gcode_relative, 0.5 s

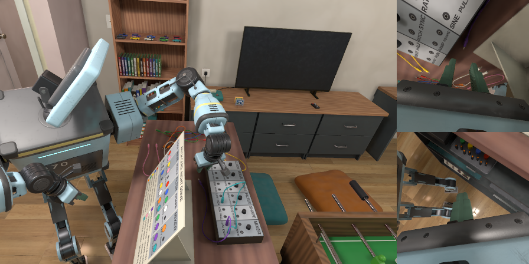R 286 10 60, -17 50 -85, 95 31 -1, 0. L 406 460 98, -41 6 -91, -14 -99 -1, 30. Base. Camera 1005 -8 781, -68 48 -55, 54 84 7

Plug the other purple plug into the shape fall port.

T1 G91 G1 X0.0 Y0.0 Z0.0 A0.0 B0.0 C0.0 S0.3
T2 G91 G1 X-14.3 Y-0.8 Z-50.5 A-1.6 B-9.4 C-1.3 S19.7
